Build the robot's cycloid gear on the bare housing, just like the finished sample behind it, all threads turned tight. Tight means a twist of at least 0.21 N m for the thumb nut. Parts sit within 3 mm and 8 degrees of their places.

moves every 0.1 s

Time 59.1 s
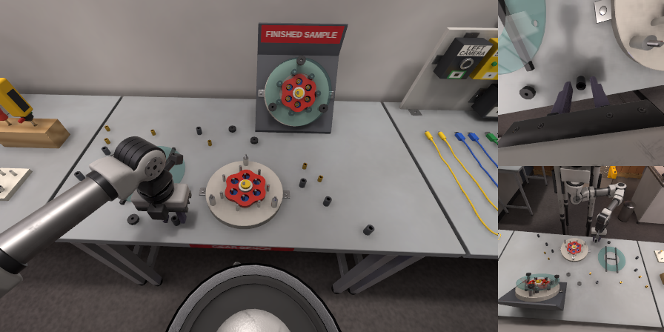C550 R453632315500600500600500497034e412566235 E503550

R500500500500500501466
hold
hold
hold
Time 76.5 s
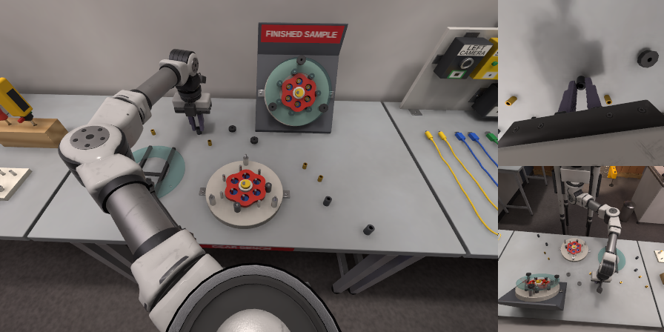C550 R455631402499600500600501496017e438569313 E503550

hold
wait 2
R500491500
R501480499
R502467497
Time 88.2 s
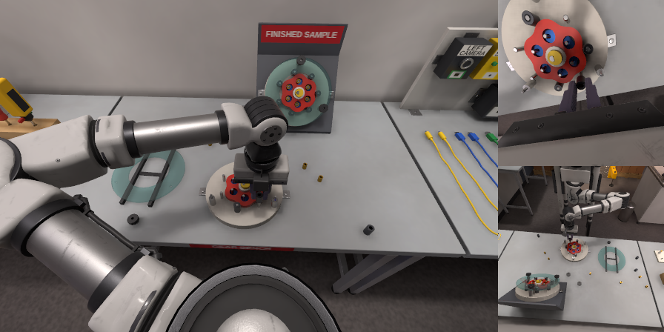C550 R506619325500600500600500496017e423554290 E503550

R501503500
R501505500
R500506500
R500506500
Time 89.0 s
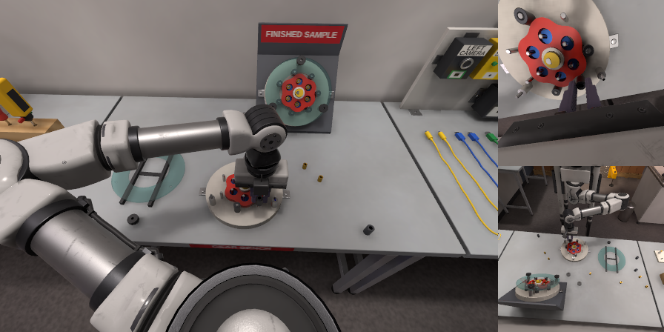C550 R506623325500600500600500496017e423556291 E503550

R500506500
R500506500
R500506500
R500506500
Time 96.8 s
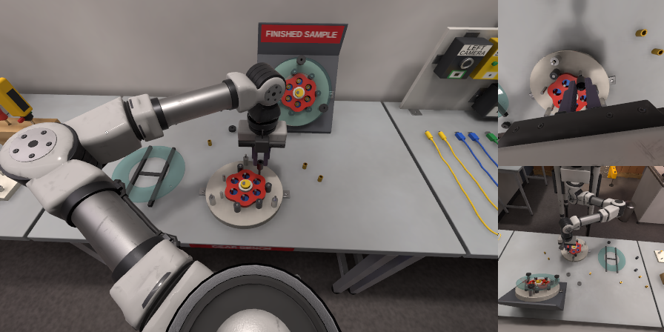C550 R507617350500600500600500496017e431561303 E503550

R500504501
R500502500
hold
hold
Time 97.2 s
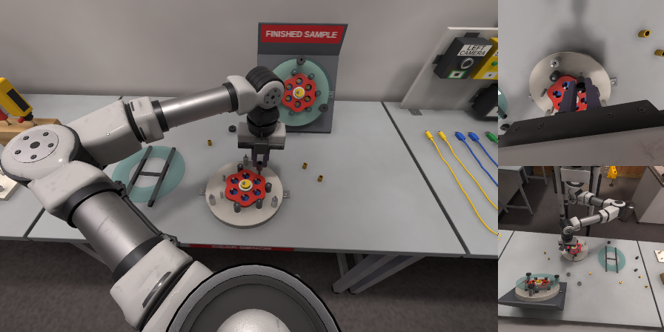C550 R507619351500600500600500496017e430561303 E503550

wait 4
R500501501
R501502501
R501504501
R500506500
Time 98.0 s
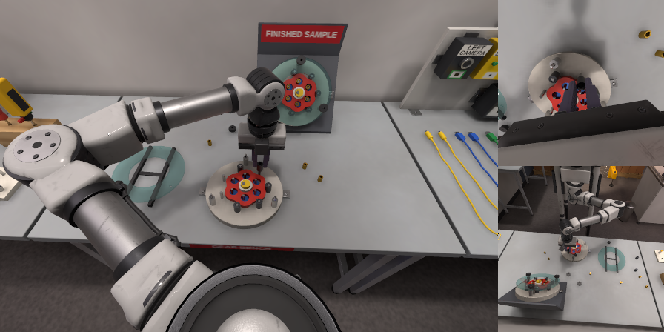C550 R507620351500600500600500496017e431562304 E503550

R500506500
R500506500
R500506500
R500506500
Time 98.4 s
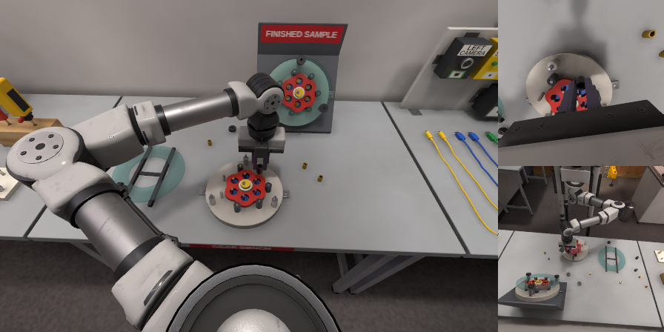C550 R507622351500600500600500496017e431563304 E503550

R500506500
R500506500
R500506500
R500506500
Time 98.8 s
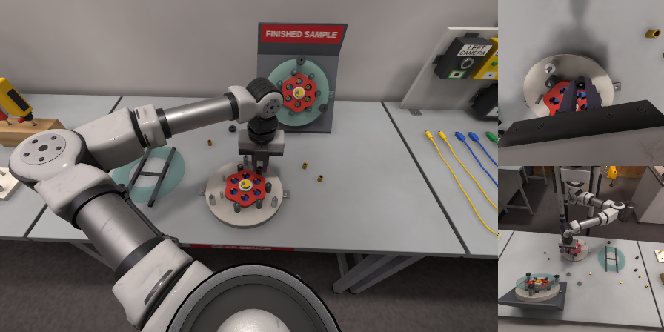C550 R507625351500600500600500496017e430564304 E503550

R500506500
R500504500
R500502500
hold
hold
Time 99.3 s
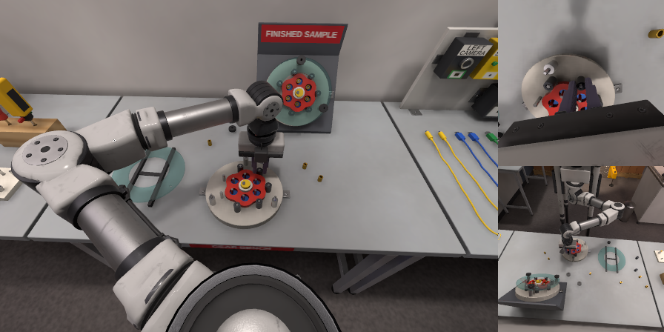C550 R507626351500600500600500496017e430565304 E503550

R500500500500500500510
R500500500500500500508
hold
hold
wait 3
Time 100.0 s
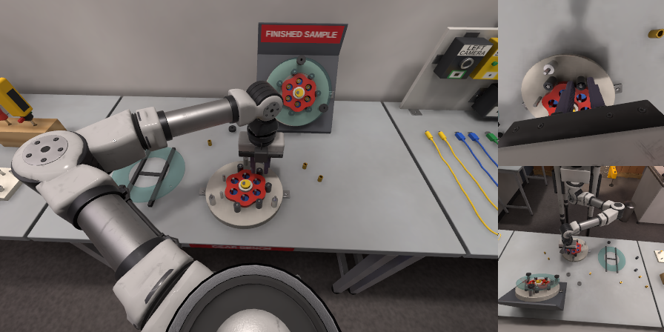C550 R507626351500600500600500496025e430565304 E503550

R499494500
R497486501
R488478503
R477475505500500500509
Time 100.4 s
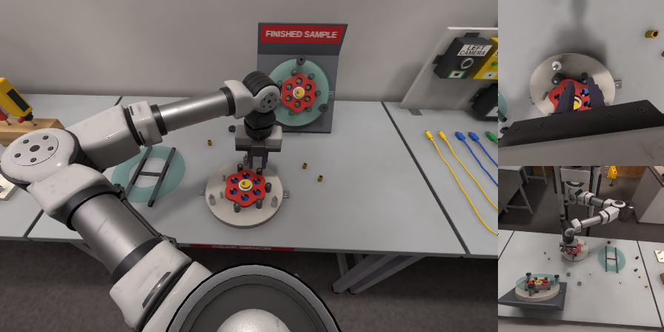C550 R504620351500600500600500496025e430562303 E503550

R463479507
R453488510
R446495512
R444499512
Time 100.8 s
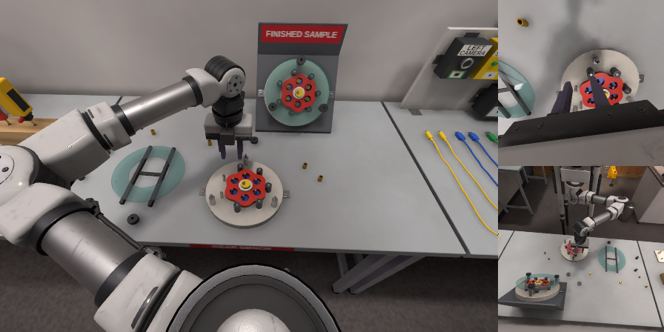C550 R485615355500600500600500496034e423561292 E503550

R443500512
R444500512e488508478
R444500512
R444501511
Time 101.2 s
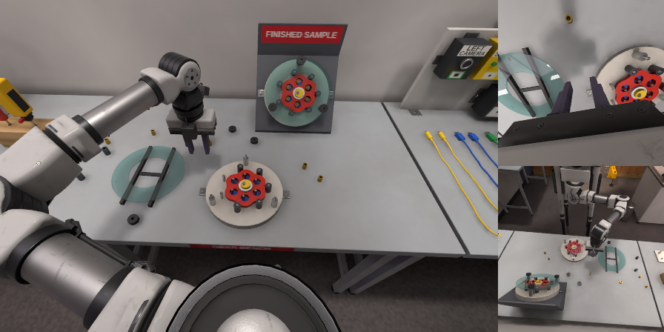C550 R462616360500600500600500496034e418564283 E503550

R443501511
R444500512
R444500512
R445500512
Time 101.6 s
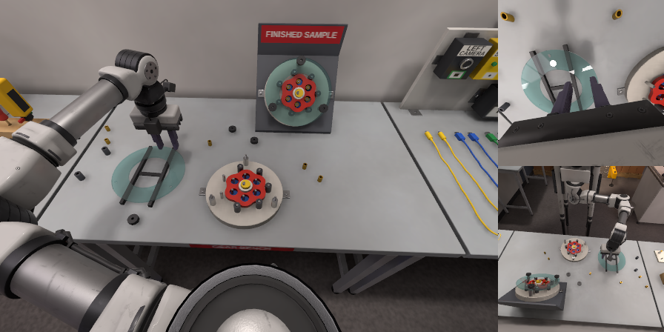C550 R439616365500600500600500496034e416565279 E503550

R444500512
R444500512
R444500512
R445500512
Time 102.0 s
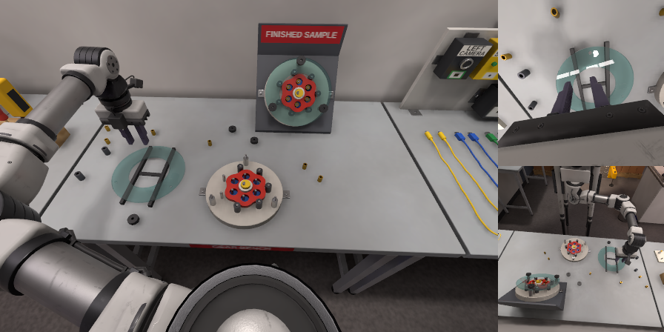C550 R416616370500600500600500496034e417565280 E503550

R445500512
R444501512
R446503512
R449507511
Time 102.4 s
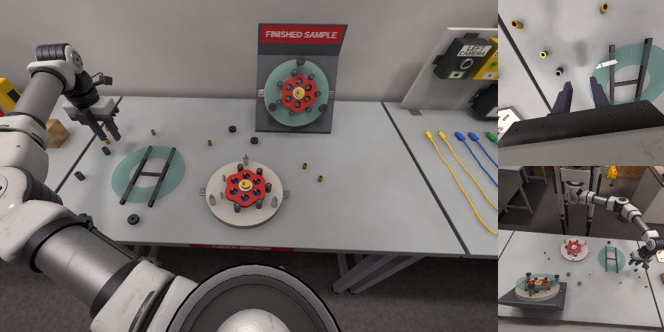C550 R393616374500600500600500496034e420566288 E503550

R459512510
R471518507
R484519505
R493515503
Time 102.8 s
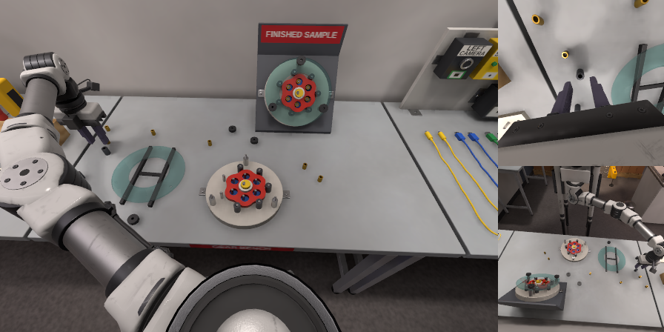C550 R382623376500600500600500496034e425569297 E503550

R499508502
hold
hold
R500500500
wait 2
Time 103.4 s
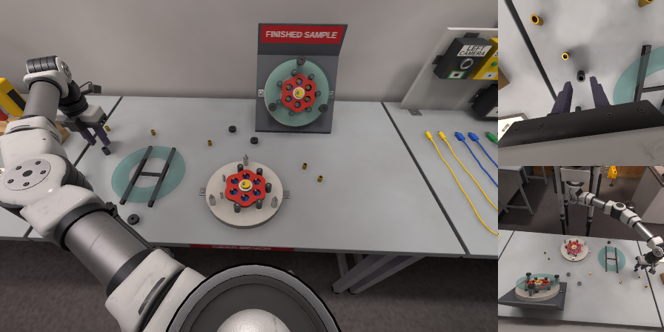C550 R382624377500600500600500496034e425570297 E503550

R500506500
R499512500
R499516500
R500514500
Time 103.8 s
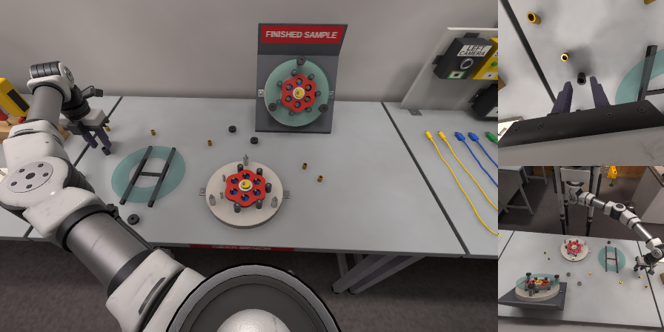C550 R382627377500600500600500496034e425572297 E503550

R500511500
R500507500
hold
hold
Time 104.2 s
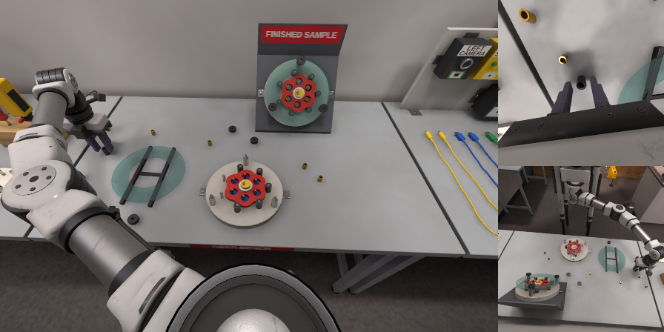C550 R382631377500600500600500496034e425573297 E503550

hold
R500500500500500500466
hold
hold
hold
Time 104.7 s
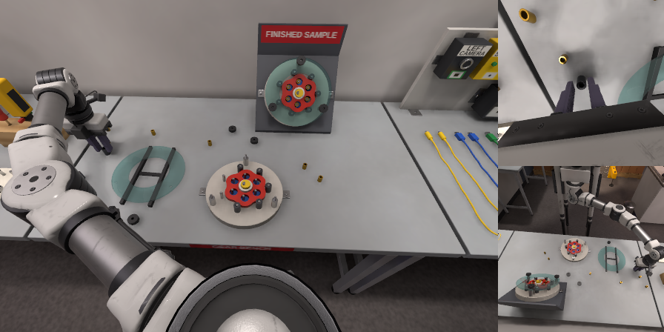C550 R382631377500600500600500496026e425573297 E503550

hold
hold
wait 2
R500491500
R500480500
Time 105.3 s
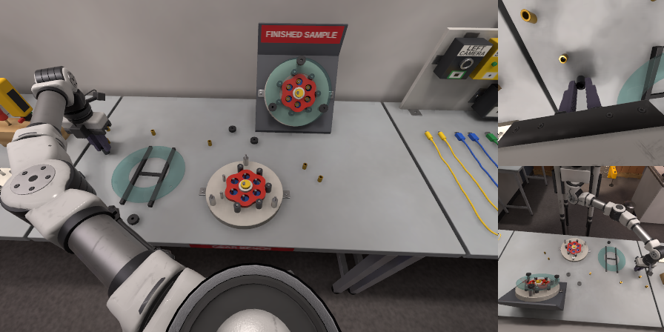C550 R382629377500600500600500496017e425573297 E503550

R503468499
R509462497
R521462494
R534468489500501499500
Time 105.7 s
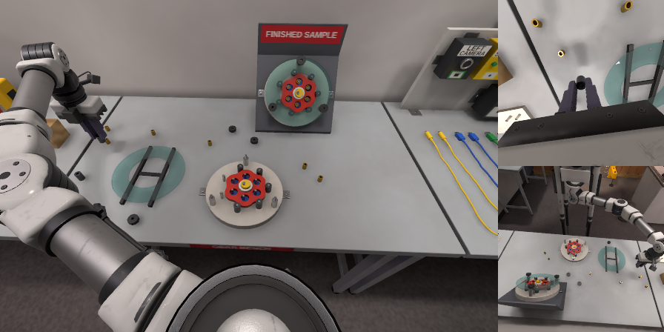C550 R388615375499600500600501496017e423566294 E503550

R545480485500502499500
R551491483e486497468
R554498483499501499500e489501473
R554500483499501499500e491503477
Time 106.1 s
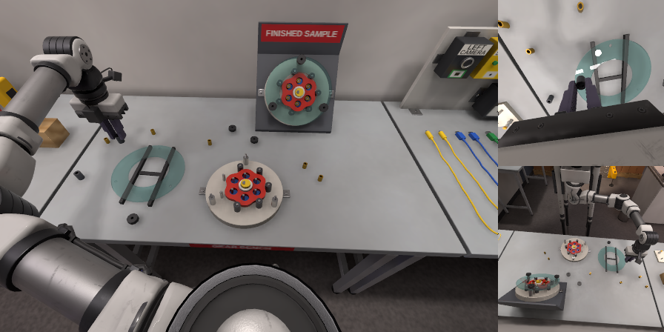C550 R409611368499600500600501494017e417563281 E503550

R554499483500502499500e493500482
R554501483
R555501483500502499500
R555500483
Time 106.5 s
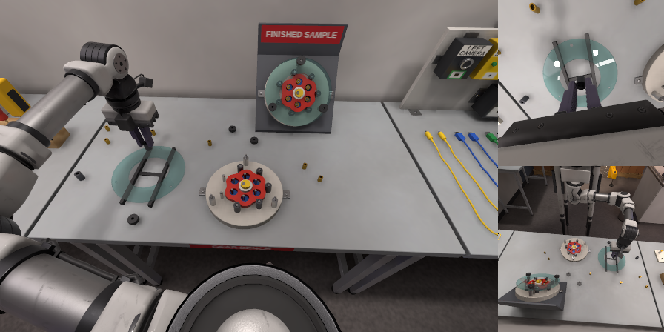C550 R431611361499600501600501491017e415563274 E503550

R554500483
R554500484499501499500
R554501484499502499500
R555500484
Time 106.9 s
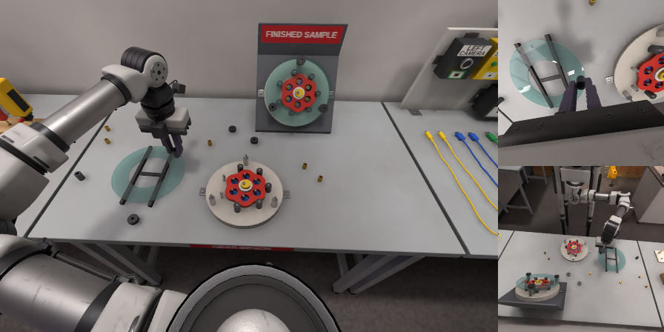C550 R452611355500600500599500489017e415561273 E503550

R555500483500502500500
R554500483
R550504484
R545508486500501499500e505505516
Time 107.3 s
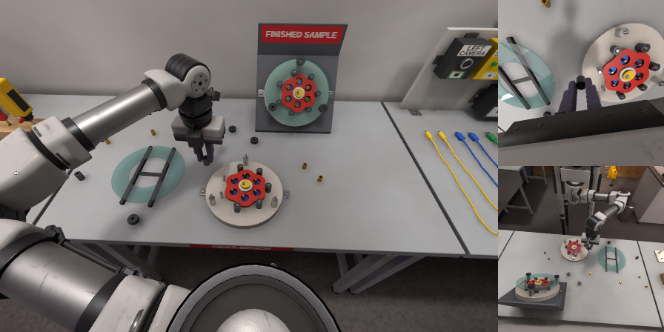C550 R473612348499600500599501488017e417559278 E503550

R534514489499502499500e504507514
R522517493e503509511
R511515497500501500500
R504509499
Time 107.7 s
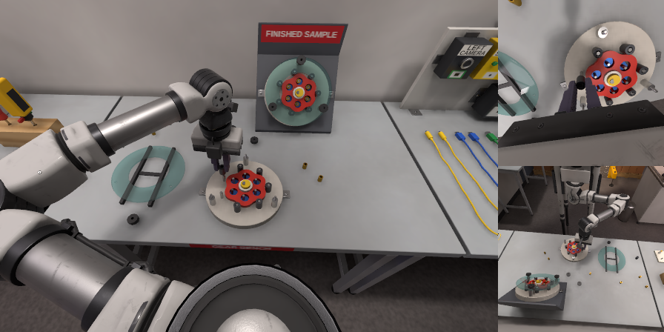C550 R482618346499600500599501486017e418562282 E503550

R501504500
hold
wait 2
R499500500
hold
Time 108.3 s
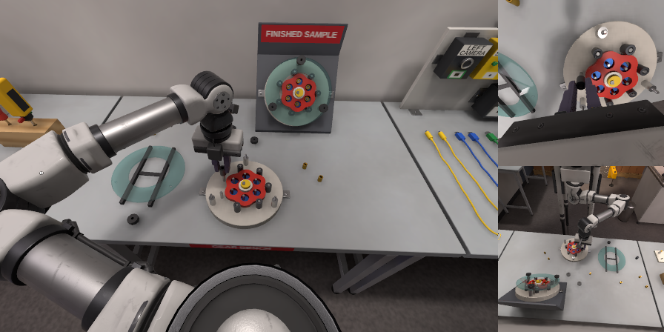C550 R482618346500600500599500486017e418563282 E503550

hold
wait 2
R500501500
R500503500
R500505500
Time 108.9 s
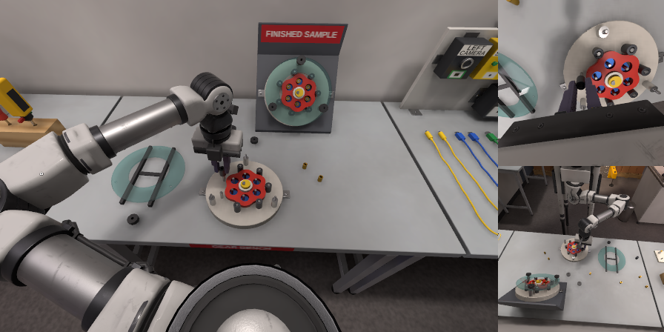C550 R481619346500600500599500486017e418563282 E503550

R500506500
R500506500
R500506500
R500506500
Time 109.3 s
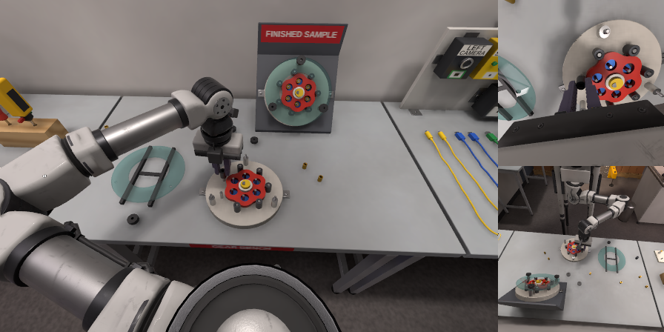C550 R482622346500600500599500486017e418564282 E503550

R500506500
R500506500
R500506500
R499506500
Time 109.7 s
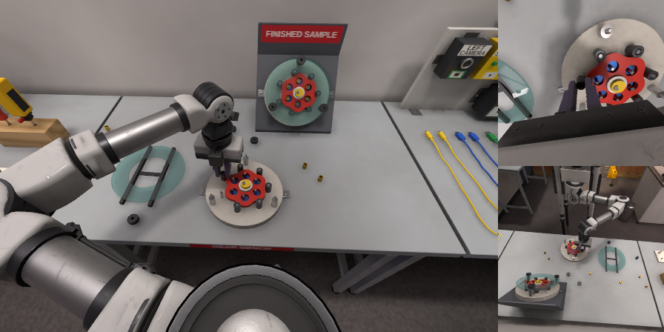C550 R482624346500600500599500486017e418565283 E503550

R499506500
R500506500
R500505500
hold
